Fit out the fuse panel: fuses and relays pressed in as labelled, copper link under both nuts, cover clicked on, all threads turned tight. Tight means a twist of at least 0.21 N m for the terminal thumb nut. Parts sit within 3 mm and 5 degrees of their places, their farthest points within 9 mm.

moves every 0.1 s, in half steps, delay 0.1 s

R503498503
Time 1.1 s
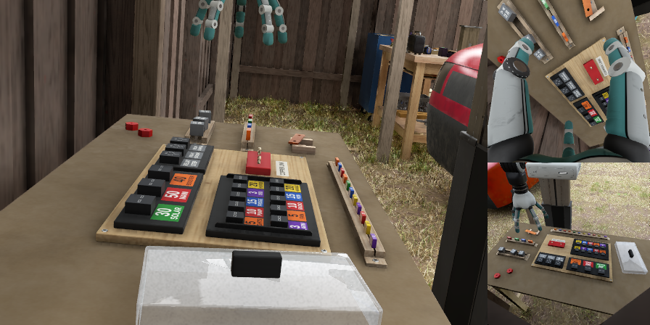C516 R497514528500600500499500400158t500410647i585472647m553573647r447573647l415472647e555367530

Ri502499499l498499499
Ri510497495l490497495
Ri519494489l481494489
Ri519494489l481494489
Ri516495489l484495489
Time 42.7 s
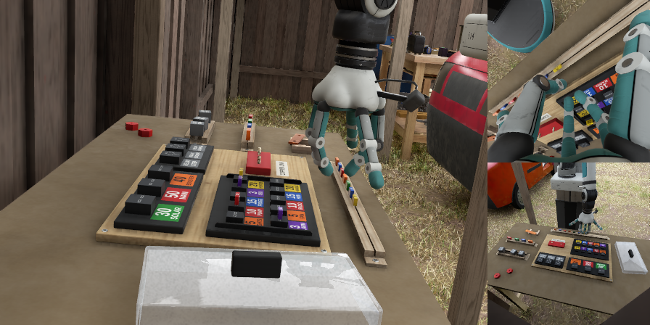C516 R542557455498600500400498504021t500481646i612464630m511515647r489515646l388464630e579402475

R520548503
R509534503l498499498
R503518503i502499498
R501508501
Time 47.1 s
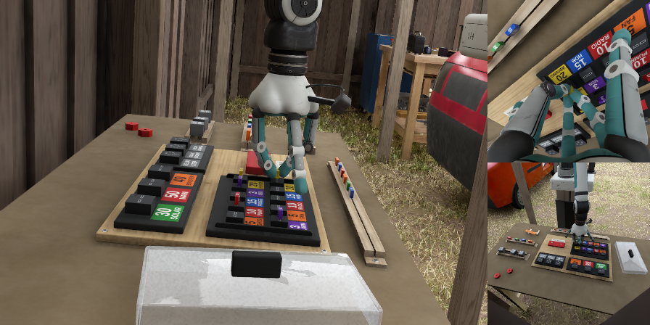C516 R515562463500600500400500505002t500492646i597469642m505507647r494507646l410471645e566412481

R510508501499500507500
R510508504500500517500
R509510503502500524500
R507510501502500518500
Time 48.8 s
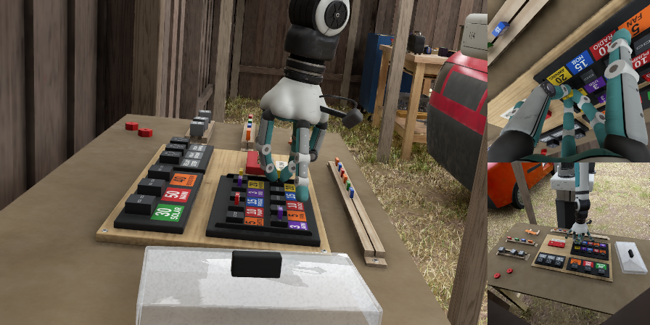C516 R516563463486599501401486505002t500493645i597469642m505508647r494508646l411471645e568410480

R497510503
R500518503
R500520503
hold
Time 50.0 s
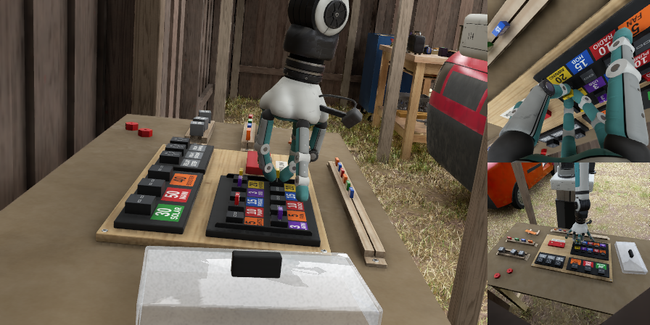C516 R516563463487599501401487505007t500491645i597468642m506510647r492510647l411471645e568410480

R501496501t500497500
R503490503t500497500m500501500
R503486503i507498496m501501500l493498496
R501488501t500499501i508498494l485495491
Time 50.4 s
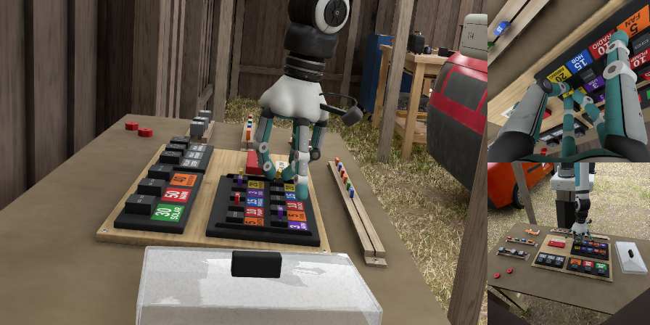C516 R516561463486599501401486505011t500487645i595469643m508512646r492511646l409470644e569409480

Rt500499501i513496490l484495490
Rt500499501i509497493
Rt500499501i511497491l491497493
Ri507498494l493498494
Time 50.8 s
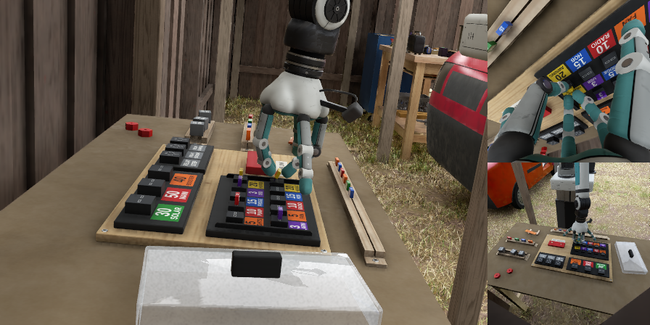C516 R516561463486599501401486505012t500486646i607465634m508512646r492511646l393465634e569409480

R503498503t500502500i506498495m499498500r501498500l494498495
Rt500505500m498496500r503497500
hold
Rt500504500m497496500r503497500
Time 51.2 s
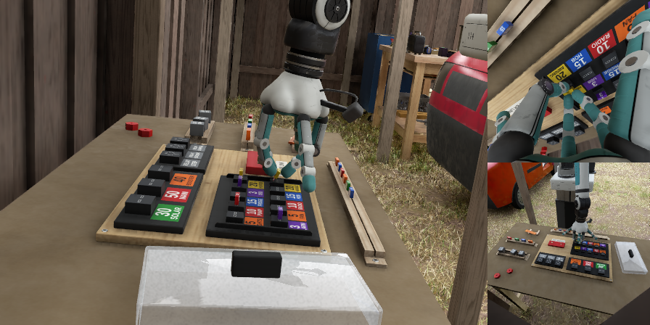C516 R516561463486599501401486505007t500489647i613463629m508510647r493509647l387463629e569409480

Rt500499500m499500500r502498500
Rt500508495i498501501m495494496r504495496l502501502
Rt500516490i496501504m491489491r508489491l505501505
Rt500522484i494502505m488484486r512484486l506502505
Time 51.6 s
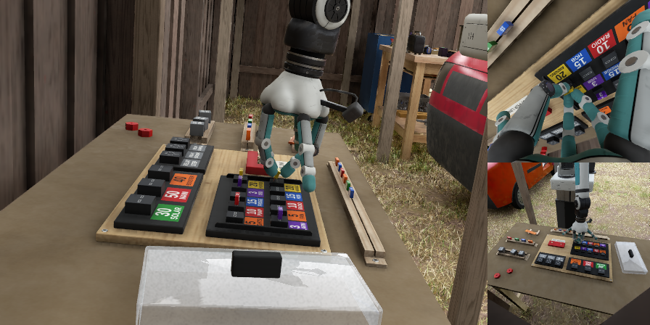C516 R516561463487599501401486505004t500491646i611464630m507508647r494508646l388464630e569409480

Rt500520486i494502505l506502505
Rt500519487i493502506m488484487l508503506
Ri494502504l505501504
Ri497501502
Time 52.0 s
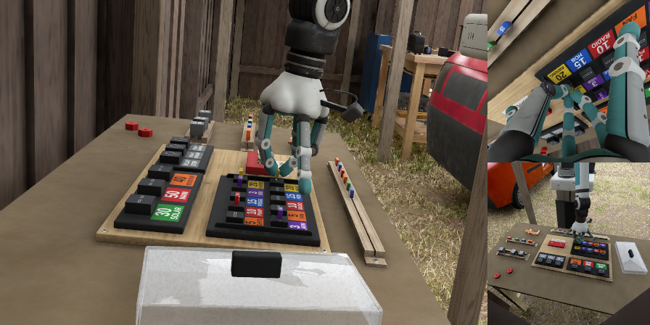C516 R516561463487599501401486505002t500492645i602467638m506508646r494508646l400468640e569409480

R501502501
R497506503i495502503l500500499
R497508503
R497510503
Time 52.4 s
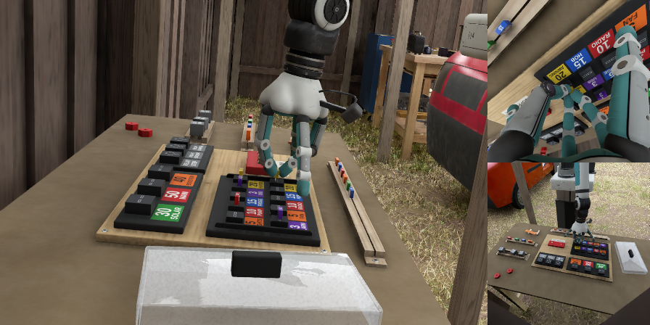C516 R516561463486599501401486505002t500493645i597468641m506508646r494508646l401468640e569409480

R500510503t500518488i496501502l505502503
R500510503i496501502l507502504
hold
Ri496501502l505502503
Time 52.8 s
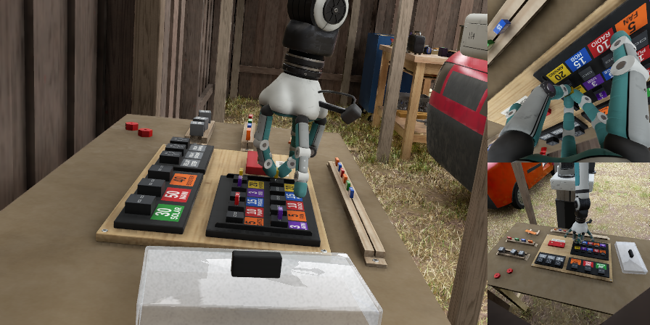C516 R516562463486599501401486505002t500493645i593470643m506508646r494508646l407469643e569409480

Rl504502502
R501510501
R504510501i498501501
R506512503
R506520503
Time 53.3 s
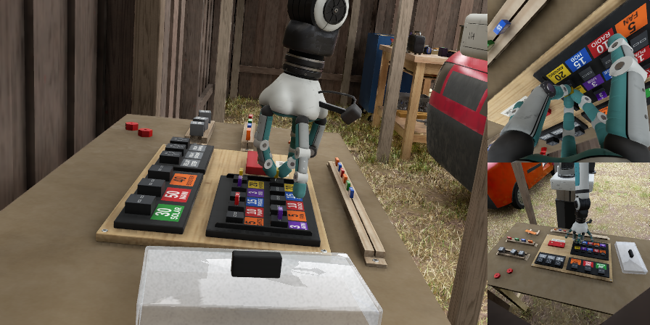C516 R516562463486599501401486505002t500493645i590470645m506508646r494508646l410471645e569409480

R506524503
Rt500519487i499500500m489485488r511485488
hold
hold
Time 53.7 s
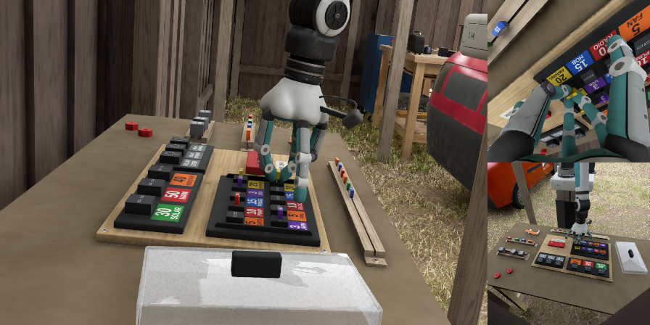C516 R516563463486599501401486505002t500494644i589471645m505509646r494509646l410471645e568410479

R503514503
hold
R503516503
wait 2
R503508503t500509494m494491494r506492494
R501502501t500499500m500499500r500499500
R501500501m500501500r500501500
Rm500501500
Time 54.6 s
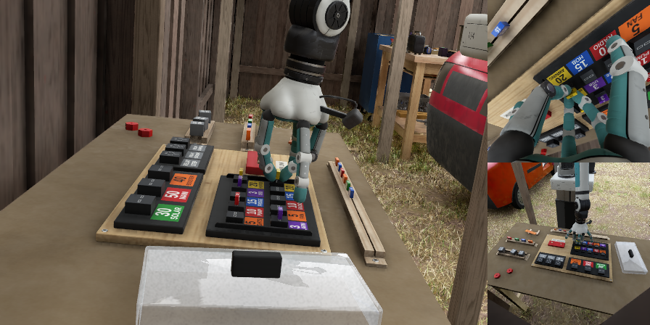C516 R516563463486599501401486505005t500492645i589471645m506510647r493509647l410471645e568410479

R503500503t500500499m500500499r500501499
Rt500499500m501500499
R501498501t500498500
R501496501
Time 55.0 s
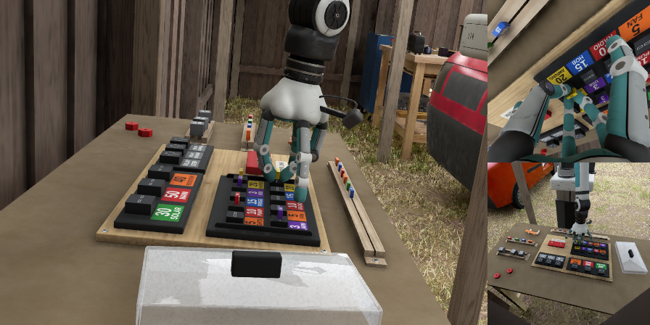C516 R516563463487599501401486505007t500492644i589471645m507511646r492511646l410471645e568410480

R501490501
R501484501
R501486501i503499499l497499499
Rt500498501i512496493m500501500r500501500l488496493
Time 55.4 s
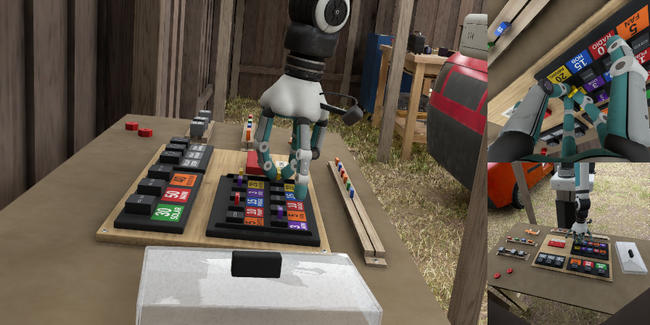C516 R516561463486599501401486505008t500490644i589471645m508511646r492511646l410471645e569409480

Rt500497502i513496492r499501501l487496492
Rt500496502i515495490m501501501l487496492
Ri511496492l488496491
Rt500501501i512496491m499498501r501498500l489496491
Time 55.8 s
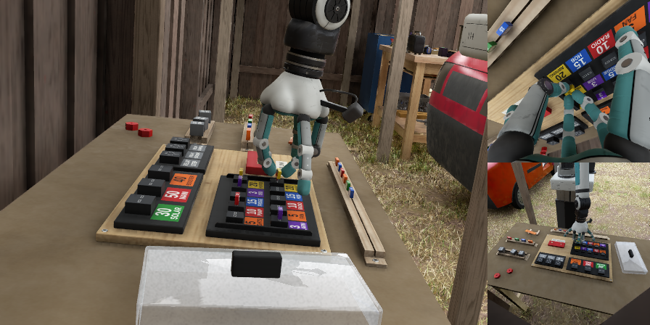C516 R516561463487599501401486505012t500487646i603466637m508512646r492512647l396467637e569409480

Rt500505500m497496500r503496500
Rm497495500r503496500
Rt500506500m496495500r503495500
Rt500501500m497496500r502497500
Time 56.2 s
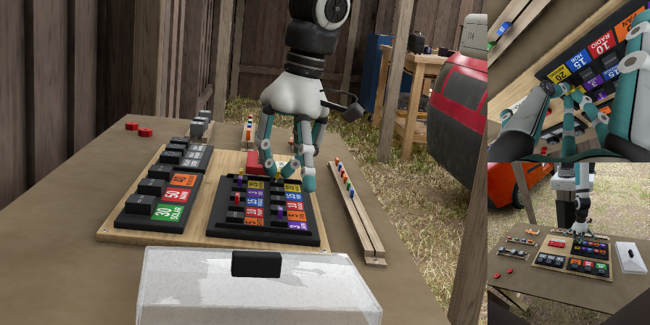C516 R516561463486599501401486505006t500490647i613463629m507509648r493509648l390464632e569409480

Rt500507495i499501501m495494495r505494495l499500499
Rt500516489i496502504m491488489r510488490l501500501
Rt500523483i494502506m487483484r513483485l504501504
R500498503t500521485i494502505m488484486l506502505
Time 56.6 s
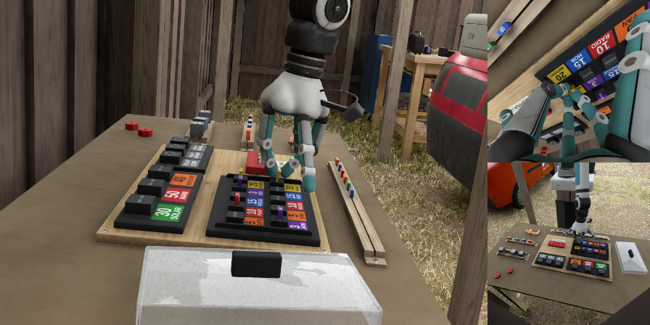C516 R516561463487599501401487505003t500491646i611464631m506508647r494508647l391465633e569409480

Rt500521485i494502505l507502505
Ri494502505l506502505
Ri494502505l506502504
R501500501i494502504l506502504
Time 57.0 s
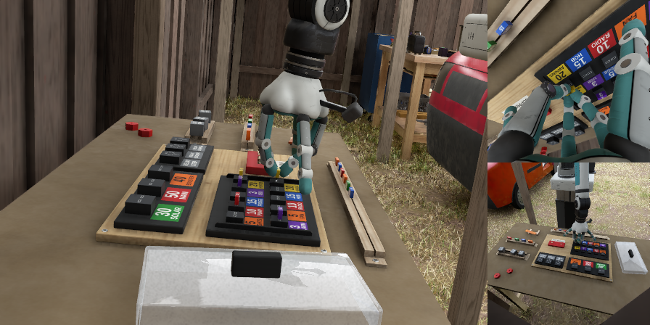C516 R516561463487599501401486505002t500492646i604466637m506508646r494507647l398467638e569409480

R501504501
R501508501i498500501l504501502
R501508501i496501502r511484487l504501502
R503508503i495502503
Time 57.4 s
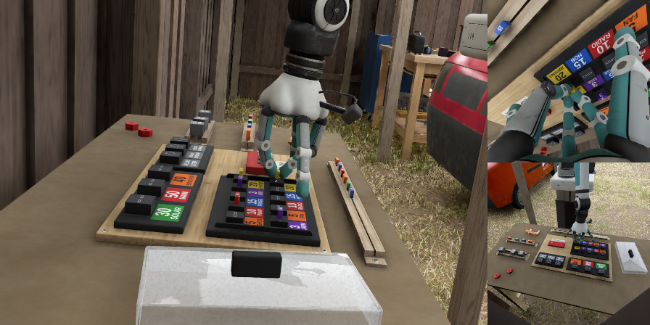C516 R516562463486599501401486505002t500492646i599468640m506508646r494507646l404469642e569409480

Rl504501502
Rt500520486i496502502l504502502
hold
Ri497501501l503501501
R503510503i497501501r511484488
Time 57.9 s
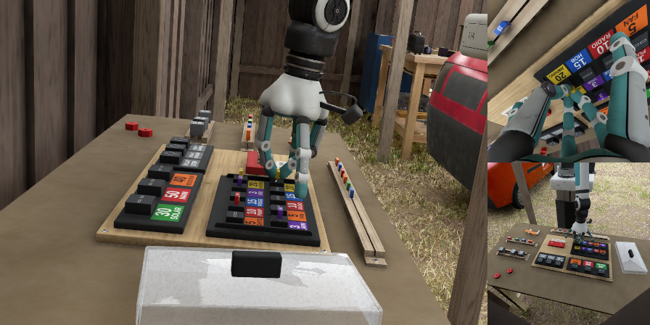C516 R516562463486599501401486505002t500492645i592471644m506508646r494507646l410471645e569409480

R503518503
R503522503
Ri499500501r512484487
R503512503
hold
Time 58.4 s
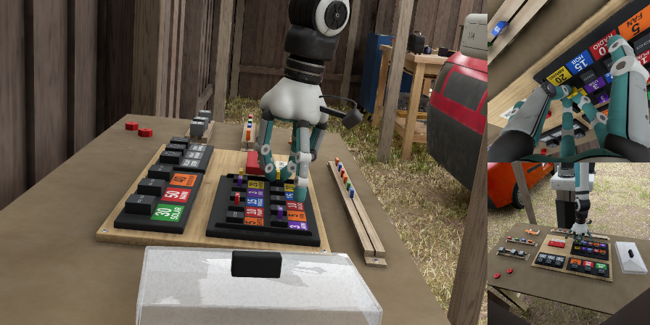C516 R516563463486599501401486505000t500495644i590471645m504509646r494503645l411471645e568411479

hold
R501512504
R501514504
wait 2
R500508506501502484500t500515490m491484489r511491491
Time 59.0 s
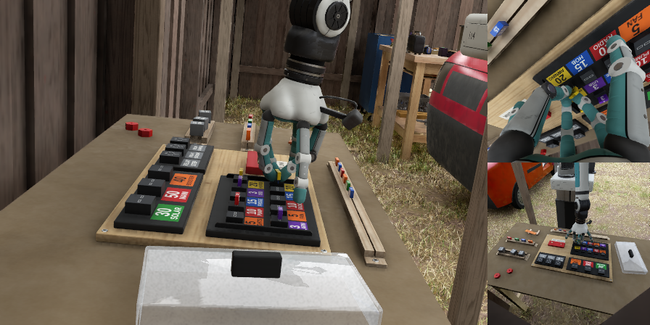C516 R516563463486599500401486505000t500495644i589471645m504509646r493502644l411471645e568411480

R499500501500500472500t500514491m491485490r511492492
R499488501498500476500t500513491r510493492
R497478503t500513492m492485491r510494493
R500476503t500510494m493486492r509496495l501500500
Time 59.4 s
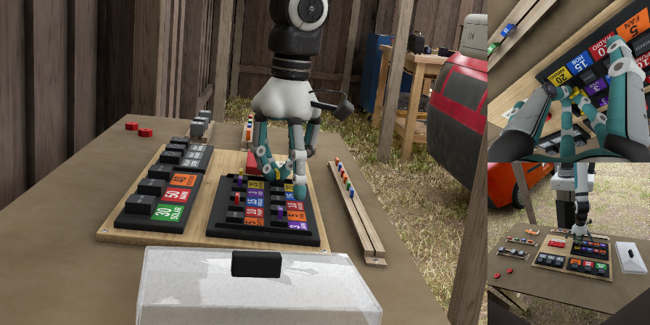C516 R516562463500600500400500505000t500495644i589471645m504510647r493502644l411471645e566412481

R501484501t500507496i499500500m495488493r507498496
hold
R501498501
Rr507497496
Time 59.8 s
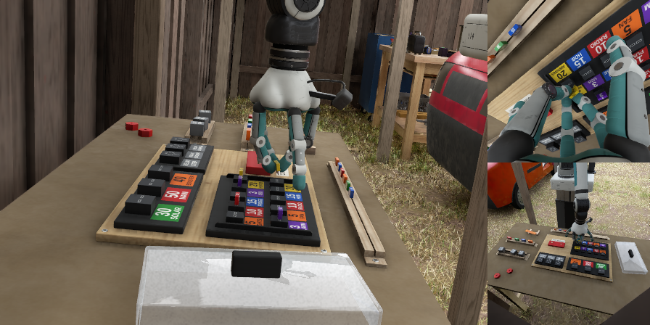C516 R516560463500600500400500505000t500494645i588471646m505510647r493503645l412471645e567411481

hold
hold
R510482498
R524468495
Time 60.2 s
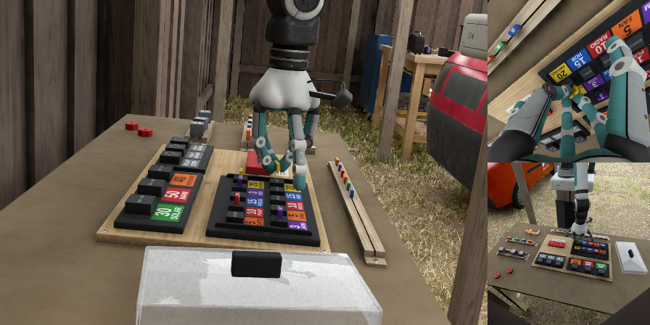C516 R516559463500600500400500505000t500494645i588471645m505510647r493503645l412471645e568410481

R554472488
R580486481
R599494473499500499500
R602502473
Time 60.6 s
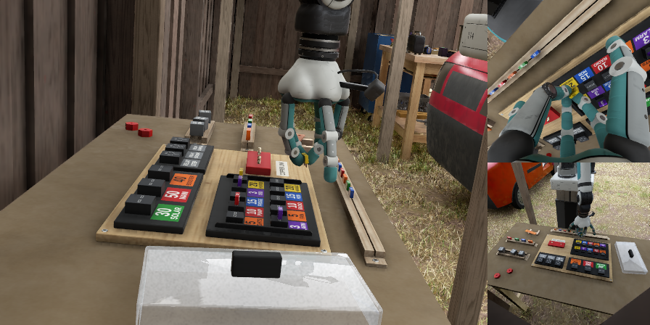C516 R531555459500600500400500505000t500494645i588471645m505510647r493503645l412471645e576403479

R585526479t500507496i501500500r506498497l499500500
R561548487
R532550495
R511538500t500507495
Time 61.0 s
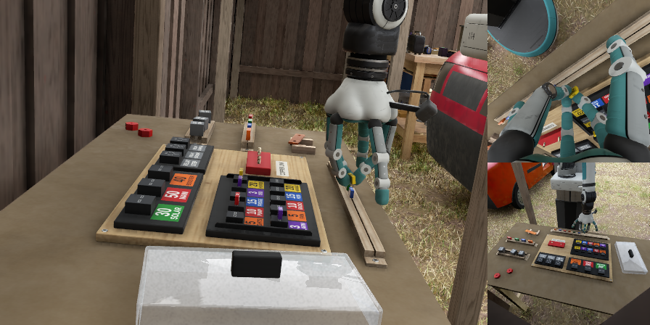C516 R545563455500600500400500505000t500494645i589471645m505510647r493503645l411471645e577405473

R501522501
R501508501
hold
hold
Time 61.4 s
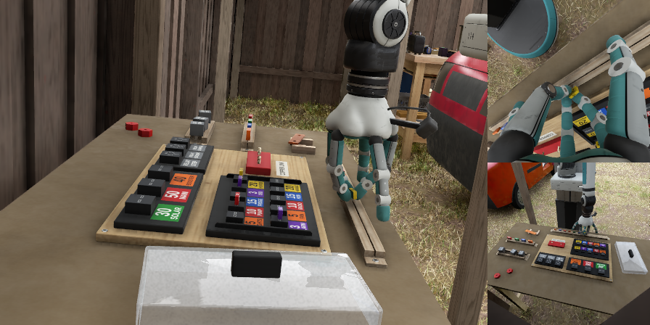C516 R545566455500600500400500505000t500494645i589471645m505510647r493503645l411471645e575407472

hold
R500502503
R500504503
R500504503501498501500
R501504501
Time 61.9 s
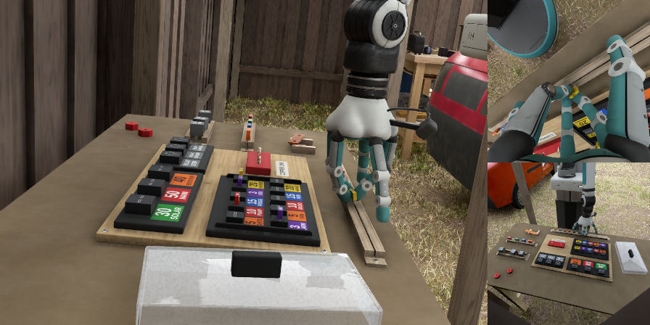C516 R544567455500600500400500505000t500494645i589471645m505510647r493503645l411471645e574408472

R501502501500500500500
hold
R503498503
hold
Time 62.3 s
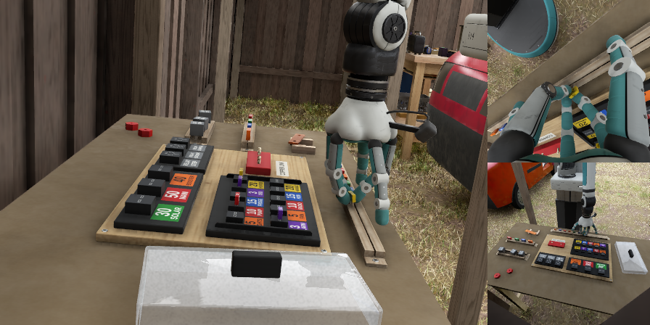C516 R544567455500600500400500505000t500494645i589471645m505510647r493503645l411471645e574408472

hold
R504496501
R507494501t500507496m493489492r505498498
hold
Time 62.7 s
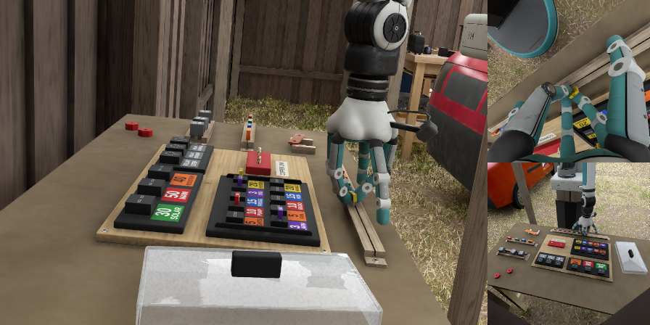C516 R545567455500600500400500505000t500494645i589471645m505510647r493503645l411471645e574408472

hold
R501502501
R501504501
hold
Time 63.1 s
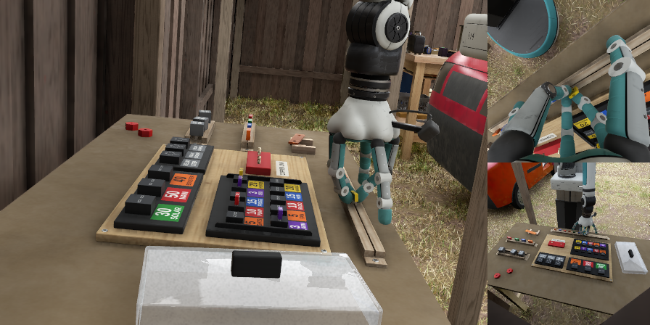C516 R545567455500600500400500505000t500494645i589471645m504510647r493503645l411471645e574408472

R504500501
R509500503
R509500503
R504502501t500509495m494487492r506497496
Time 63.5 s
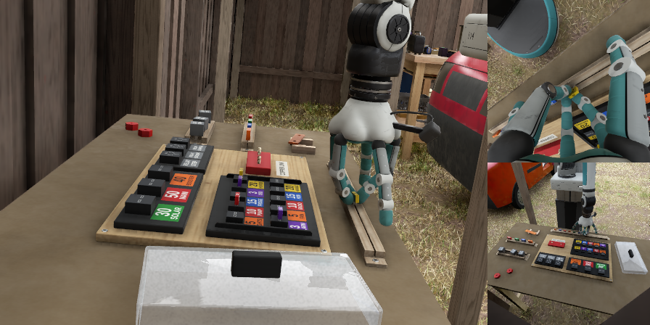C516 R546567455500600500400500505000t500494645i589471645m504510647r493503645l411471645e574408471

R499504501t500510494m493486491r507495496
Rt500512492m492485490r508495494
Rr508495495
hold
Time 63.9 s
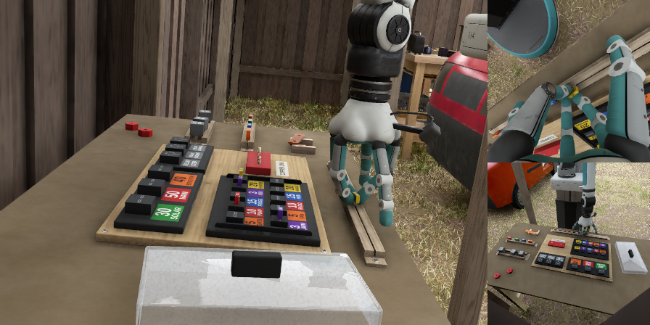C516 R546568455500600500400500505000t500494645i589471645m504509646r493502644l411471645e574408471

Rm493486491r507496496
hold
R501496501
R501492501
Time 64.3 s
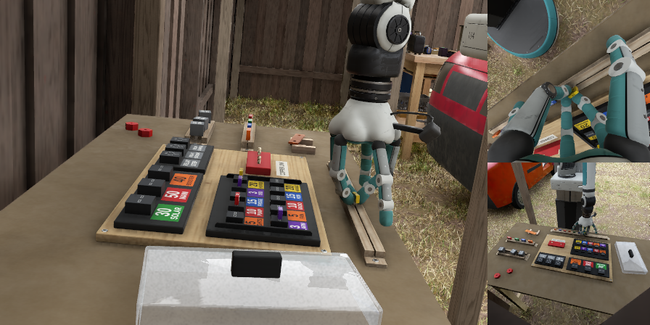C516 R546567455500600500400500505000t500494645i589471645m504510646r493502645l411471645e574408472

Rt500510494m493487492r506498497
Rt500507496i499500500m495488493r505499498
R501500501
R501502501
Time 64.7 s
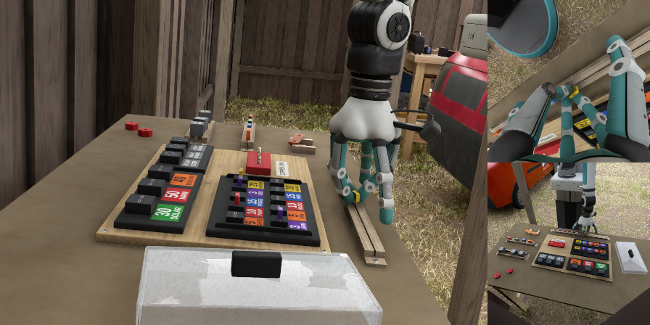C516 R546567455500600500400500505000t500494645i588471646m504510647r493502645l411471645e574408472

R504502501t500508495
R506500503
R509500503
hold
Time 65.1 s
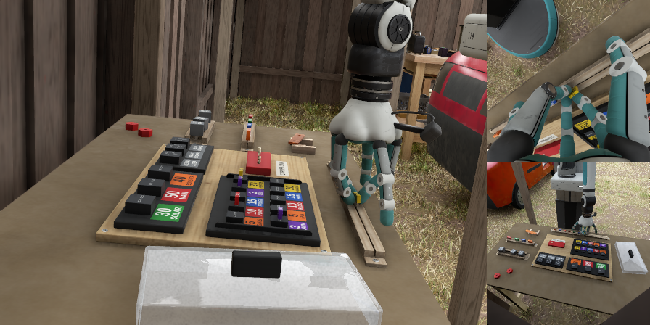C516 R546567455500600500400500505000t500494645i588471645m504510647r493502645l411471645e574408471

R503502503t500509494i501500500m494488492r505498497
R499504501t500510493m493487491r506497496
Rt500512492m492486490r507496495
hold
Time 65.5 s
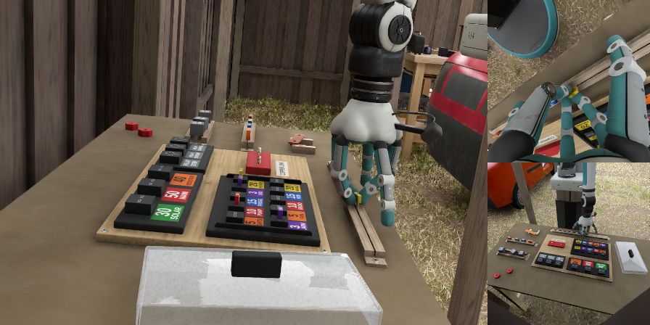C516 R546568455500600500400500505000t500494645i589471645m504509646r493502644l411471645e574408471

hold
R494496503r507497496
R492492503
R493492501t500510493m494487492r505498497
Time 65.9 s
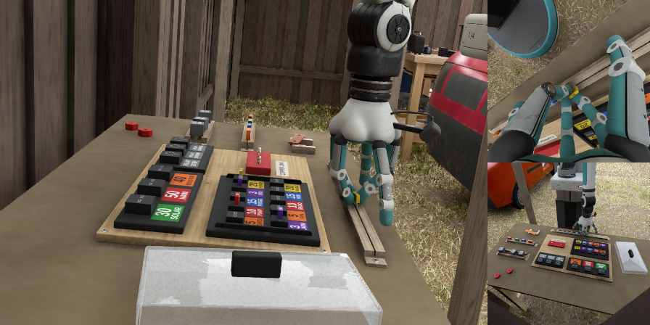C516 R545567455500600500400500505000t500494645i589471645m504510646r493502644l411471645e574408472

R499496501t500508496m495489494r504500499
R503500503t500508495
R503504503m495488493
R503502503r505498498
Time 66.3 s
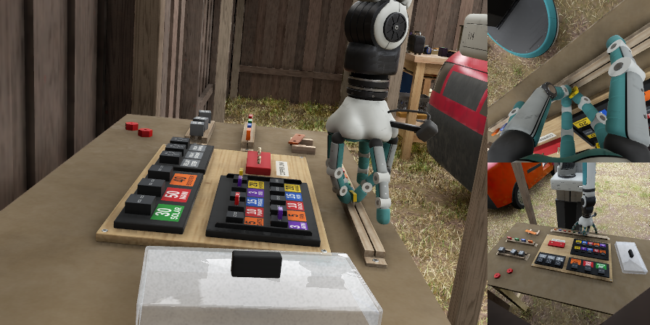C516 R545567455500600500400500505000t500494645i589471645m504510647r493503645l411471645e574408472

R504500501
R507500501
R507502501
R503502503t500509494m494487492r505497497
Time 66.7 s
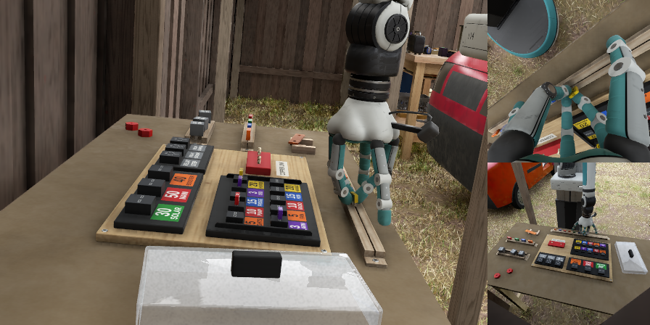C516 R545567455500600500400500505000t500494645i589471645m504510647r493503645l411471645e574408472

R500504503t500511493m493486491r506496496
Rt500512492m492485490r507495495
hold
hold
